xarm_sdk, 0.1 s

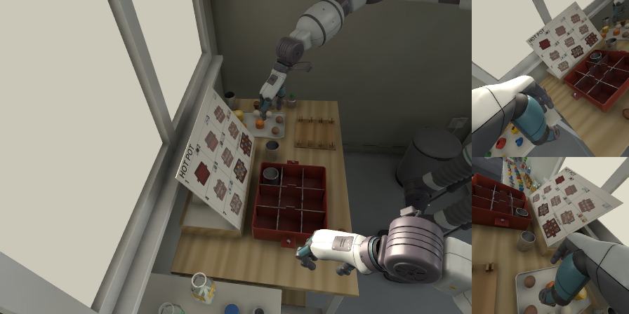R 746 -153 118, 1 0 -100, 62 78 1, 44, tips 21 14 153, 21 102 155, 9 54 92. L 549 514 214, 0 0 -100, -97 25 0, 44, tips 21 -26 153, 30 -90 155, 6 -90 154. Base. Camera 654 819 928, 18 -64 -74, -98 -18 -9
right.set_servo_cartesian([745.9, -152.5, 117.5, 179.7, 0.4, 141.4])
right.set_gripper_position(311)
right.move_thumb(21.2, 14.1, 153.2)
right.move_index(21.3, 102.1, 154.8)
right.move_middle(8.6, 53.9, 92.5)
left.set_servo_cartesian([549.1, 513.8, 213.6, -179.9, -0.1, -104.5])
left.set_gripper_position(312)
left.move_thumb(21.0, -26.2, 153.2)
left.move_index(30.3, -90.3, 154.5)
left.move_middle(5.7, -90.0, 154.3)
base.move(0.0, 0.0, 0.0)

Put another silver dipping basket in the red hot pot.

right.set_servo_cartesian([751.2, -209.1, 117.6, 179.9, 0.3, 141.3])
right.set_gripper_position(315)
right.move_thumb(21.3, 14.6, 153.3)
right.move_index(21.3, 102.3, 154.8)
right.move_middle(8.6, 54.3, 92.1)
left.set_servo_cartesian([548.9, 513.6, 213.6, -180.0, 0.0, -104.5])
left.set_gripper_position(311)
left.move_thumb(21.2, -26.1, 153.2)
left.move_index(30.3, -90.4, 154.5)
left.move_middle(5.7, -90.1, 154.2)
base.move(-0.1, 0.0, 0.0)
